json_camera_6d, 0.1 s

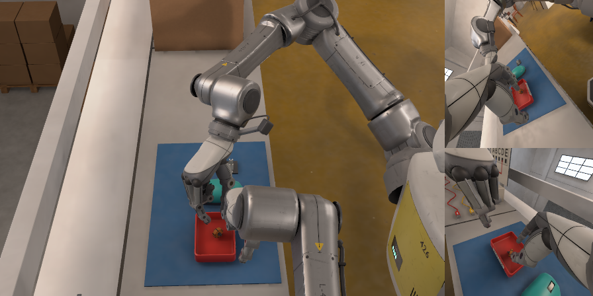R -14 128 1083, 17 91 38, -81 35 -48, 13, tips 15 30 134, 16 72 135, 7 47 79, -10 43 71. L 38 162 980, -13 71 69, 9 70 -71, 37, tips 13 -14 134, 16 -87 136, 7 -47 80, -10 -43 71. Camera 891, -1 -73 -68
{"right": {"position": [-0.014, 0.128, 1.083], "rotation": [0.565, 0.221, -0.795, -0.807, 0.350, -0.476], "gripper": 0.013, "thumb": [0.015, 0.030, 0.134], "index": [0.016, 0.072, 0.135], "middle": [0.007, 0.047, 0.079], "ring": [-0.010, 0.043, 0.071]}, "left": {"position": [0.038, 0.162, 0.980], "rotation": [0.987, 0.036, 0.157, 0.088, 0.699, -0.710], "gripper": 0.037, "thumb": [0.013, -0.014, 0.134], "index": [0.016, -0.087, 0.136], "middle": [0.007, -0.047, 0.080], "ring": [-0.010, -0.043, 0.071]}}

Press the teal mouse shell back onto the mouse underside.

{"right": {"position": [-0.015, 0.083, 1.071], "rotation": [0.565, 0.221, -0.795, -0.806, 0.352, -0.476], "gripper": 0.013, "thumb": [0.016, 0.030, 0.134], "index": [0.016, 0.072, 0.135], "middle": [0.006, 0.047, 0.081], "ring": [-0.010, 0.043, 0.071]}, "left": {"position": [0.038, 0.162, 0.980], "rotation": [0.987, 0.036, 0.157, 0.088, 0.698, -0.711], "gripper": 0.038, "thumb": [0.012, -0.014, 0.134], "index": [0.016, -0.087, 0.136], "middle": [0.007, -0.047, 0.080], "ring": [-0.010, -0.043, 0.071]}}
